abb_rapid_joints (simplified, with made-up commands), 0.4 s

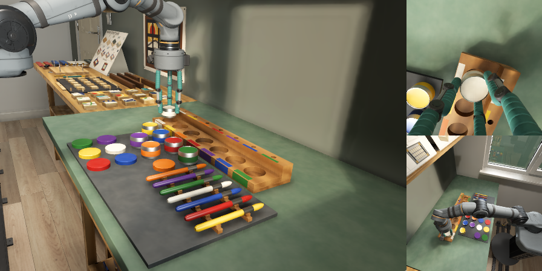R joints -12 -8 63 48 -23 81 28, 691 205 869, 2 0 -100, 52 85 1, 50. Torso joints 737. Base. Camera 183 -732 1158, 54 77 -34, 83 -56 5
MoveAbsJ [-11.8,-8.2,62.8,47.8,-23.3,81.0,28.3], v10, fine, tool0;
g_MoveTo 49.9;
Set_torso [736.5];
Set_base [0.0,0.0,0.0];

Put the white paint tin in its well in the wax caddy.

MoveAbsJ [-11.7,-8.3,62.8,48.1,-23.0,80.0,28.7], v10, fine, tool0;
g_MoveTo 40.6;
Set_base [0.1,0.0,0.0];
